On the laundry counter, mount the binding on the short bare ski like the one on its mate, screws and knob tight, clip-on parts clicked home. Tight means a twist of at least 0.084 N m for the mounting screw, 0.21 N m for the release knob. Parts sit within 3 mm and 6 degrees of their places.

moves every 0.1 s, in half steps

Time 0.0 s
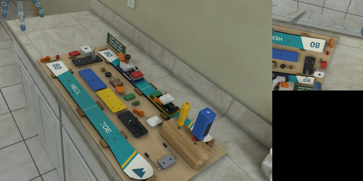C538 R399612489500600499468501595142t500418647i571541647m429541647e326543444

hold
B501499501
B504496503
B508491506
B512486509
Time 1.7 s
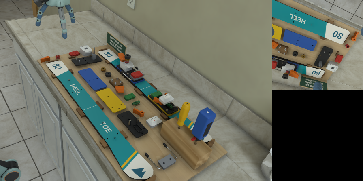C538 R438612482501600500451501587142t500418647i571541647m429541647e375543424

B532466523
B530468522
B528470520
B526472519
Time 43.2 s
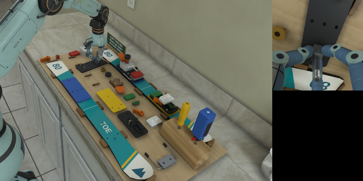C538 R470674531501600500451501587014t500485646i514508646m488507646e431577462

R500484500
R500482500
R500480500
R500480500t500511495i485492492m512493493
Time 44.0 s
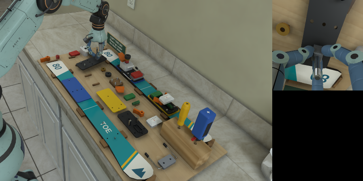C538 R470669531501600500452500587013t500486646i514508646m488507646e431575461

R499498499500498500500
R494480489499490499500
R490462473499478499500
R479456445499460499500
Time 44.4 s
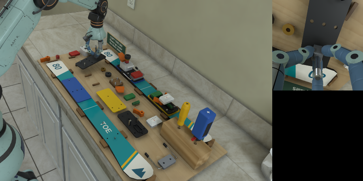C538 R469663527502600500441501581013t500486646i514508646m488507646e429571458

R469460418497444500500
R465474405494434500500
R465488402494428500500
R466496407494426500500
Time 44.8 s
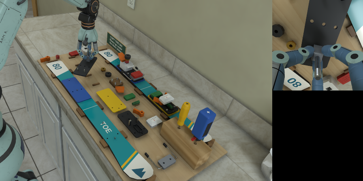C538 R461659507503600498409503542013t500486646i514508646m488507646e422557443

R465496408494424500500
R465498405493424501500
R464500404492428500500
R465510405493434501500
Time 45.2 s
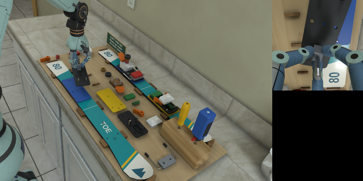C538 R453659486505600496401504487013t500486646i514508646m488507646e415548429

R468522414493446501500
R479532442496464501500
R490534473496482501500
R499524493497494500500
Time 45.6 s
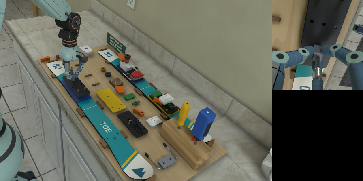C538 R450666475505600494406503465013t500486646i514508646m488507646e412546424

R500508500t501514493i481488488
R500500500500500500500
R500498500
hold
hold
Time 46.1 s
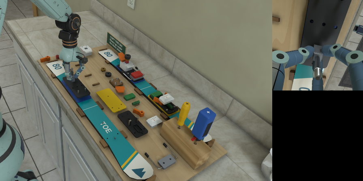C538 R450666475505600494407503465013t500486646i514508646m488507646e413546424

hold
R499502501
R499506501497502500500
R499508501
R500508500500500500500
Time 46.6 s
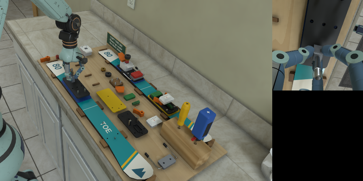C538 R450667475505600493406502465013t500486646i514508646m488507646e413547425

R500510500
R499510499
R500508500
R500508500
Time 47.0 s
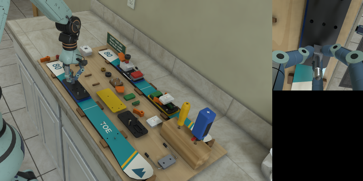C538 R449670475505600494406502465013t500486646i514508646m488507646e414547426

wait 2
Rt501514493i481487487m516492491
hold
R500500500t501511495i485490491m512494494
Rt500504498i495497497m504498498
Rt500499500i501501500m499500500
Rt500497500i503502500m497501500
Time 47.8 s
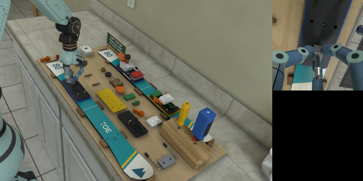C538 R449670475505600494406502465016t500484647i516509647m487507646e414547427

Rt500496500m497502500
Ri502501500
Ri501500500m498501500
Rt500499500m498501500
R500496500t500499500i500501500
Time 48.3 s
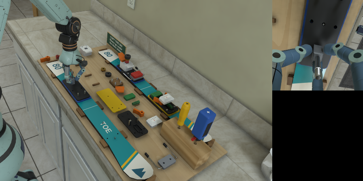C538 R449670475505600494406502465022t500481646i518509647m484509646e414547427

R500470500i500501500
R500438500t500494500i505503500m494504501
R501410501500504500500t500482500i515509500m484509501
R507400499500514500500t500471500i525514500m475515500
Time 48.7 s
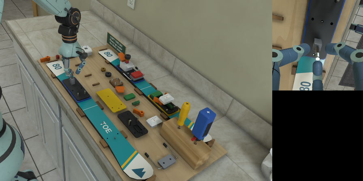C538 R450658475505600494406503466035t500474647i522513647m478513647e410544420

R531420492503538500500t500474500i523514500m476514500
R557452486504564499500
R568482483506580497500
R568500483504584496500
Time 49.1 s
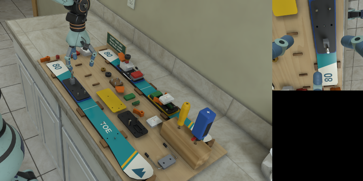C538 R460646473504600495400504508087t500448647i544526647m455526647e409543416

R562508483503584497500
R557512483504584499500i501500500
R555516485504584499500
R554520486504584499500
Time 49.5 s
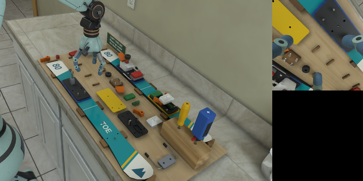C538 R472649469502600497426504567088t500448647i545526647m455526647e415546420

R551524486503584497500
R548528486503582497500
R547536487503584500500
R545544489503584500500
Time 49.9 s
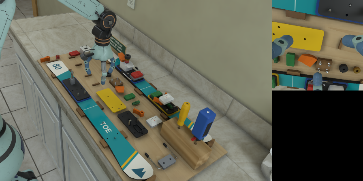C538 R483655466501600498480502598088t500448647i545526647m455526647e423549423

R542556489503584500500
R535566490503580500500
R521566493503558500500
R507554496501530499500
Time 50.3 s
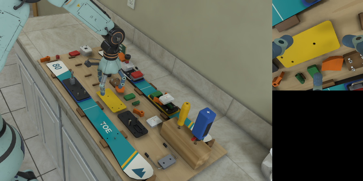C538 R491668464500600500535500594089t500448647i545526647m454526647e432554427

R501532499500512500500
hold
R500500500
hold
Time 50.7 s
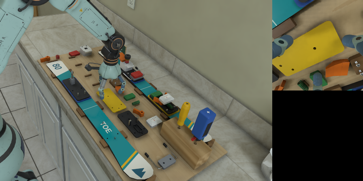C538 R491672464500600500540500592089t500448647i545526647m454526647e434556428

hold
R499508501
R497516503499500499500
R496520501
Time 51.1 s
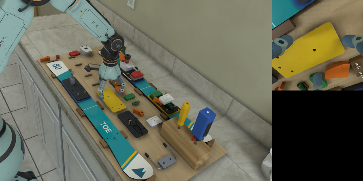C538 R491674464500600500540500592089t500448647i545526647m454526647e435556429

R496520501500498497500
R499518501
R500514500500500500500
R500510500
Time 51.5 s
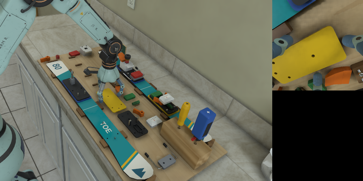C538 R490678465501600500539500592089t500448647i545526647m454526647e436557430

R500506500
hold
hold
Rt500505500i496498500m504498500
hold
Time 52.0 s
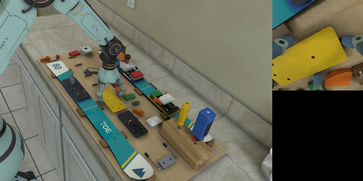C538 R490679465501600499539500592085t500450647i544525647m456526647e436558430

Rt500505500i496498500m504498500
Rt500505500i496497500m504497500
Rt500501500i499499500m501499500
Rt500504499i495497499m505497499
Rt500507499i490495499m510494499
Rt500510499i488493498m512492498
Rt500509499
R500494500
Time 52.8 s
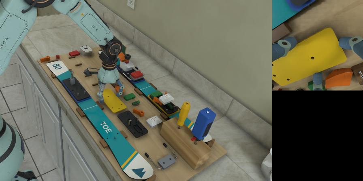C538 R490679465501600500539500592077t500454647i540523646m459524647e436558430

R500488500
R500484500
R500480500i491495499
R500478500
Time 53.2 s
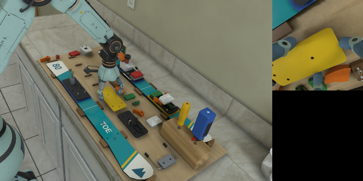C538 R490675465501600500539500592077t500454647i540523646m459524647e435557429

R500484500
hold
R500498500
hold
hold
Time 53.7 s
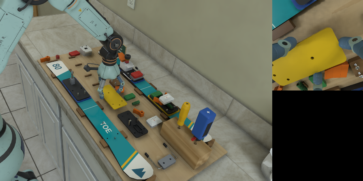C538 R490673465501600500539500592077t500454647i540523646m459524647e434556428

R500482483
R500464460
R499464428
R498476401
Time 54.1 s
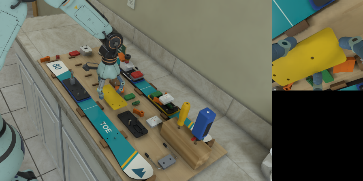C538 R490668456501600500539500592077t500454647i540523646m459524647e430552423

R496488385
R496498383
R498510387
R498522398
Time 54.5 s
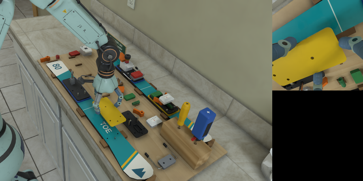C538 R489667431501600500539499592077t500454647i540523646m459524647e426548414

R499534431
R500538469497500500500m510491499
R500524492
R499508499
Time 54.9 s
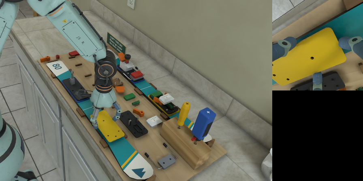C538 R489674422501600500539500592077t500454647i539523646m458524647e429549412

hold
R500500500
hold
R499504501
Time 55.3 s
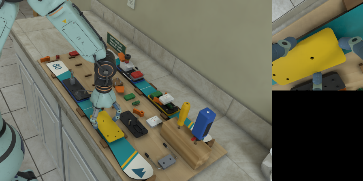C538 R489674422501600499539500592077t500454647i539523646m458523647e429549412

R499508501
R499510501
R500508500
R501506499504498501500
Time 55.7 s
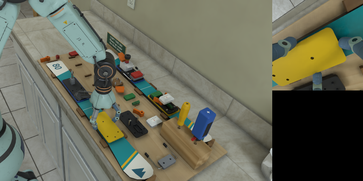C538 R489676422501600499539500592077t500454647i539523646m458524647e430550413

R501504499506498503500
R501502499504500501500
hold
hold
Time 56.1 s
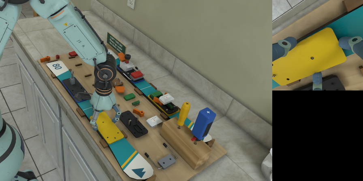C538 R489676422500600502539498592077t500454647i540523646m458524647e431550412

Rt500507499i493495499m508494499
Rt500502500i498498500m503498500
Rt500499500i501501500m499500500
Rt500497500i503502500m497501500
Rt500496500i503502500m496502500
hold
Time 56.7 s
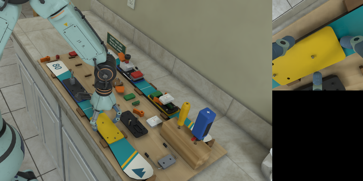C538 R489676422500600502539498592084t500450647i542525647m455525647e431550412

Ri502501500m499500500
hold
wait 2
R500478500500504503500
R507452499500512503500i499500500m500501500
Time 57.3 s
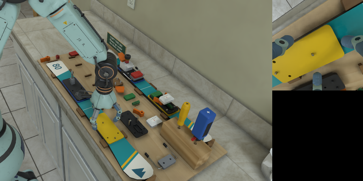C538 R489673422499600502541499591086t500449647i544525646m455525647e430550412

R530436496500532500500t500504500i495497500m505498500
R557432495497554500500t500501500i499499500m502499500
R574444492499566501500t500504500i496497500m504498500
R582464492499570501500t500499500i502501500m500500499
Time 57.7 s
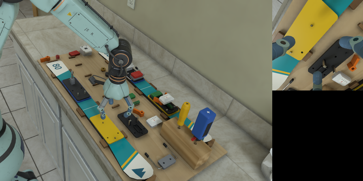C538 R502660421499600502574500567080t500452647i541523647m458524647e430549411

R586480490497572500500
R588490489497572500500m499501500
R586510490499564499500
R576530492499554499500
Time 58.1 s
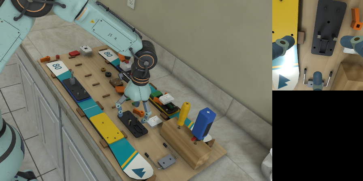C538 R521660418499600500597501522083t500450647i543525647m457525647e443556411

R548540495499534499500
R520538497500514497500
R503522500500504497500
R497508500
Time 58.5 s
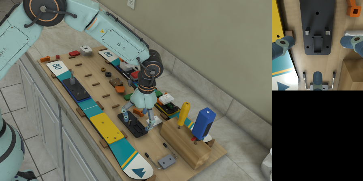C538 R525666418500600500599500511083t500450647i543525646m457525647e450562411

hold
R500500500
R500502500
R500514500
R499528501
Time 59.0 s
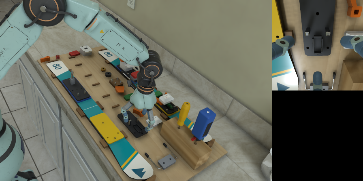C538 R525667418500600500599500511083t500450647i543525646m457525647e450562411

R499538501
R499540501500498500500
R500536503
R499528501
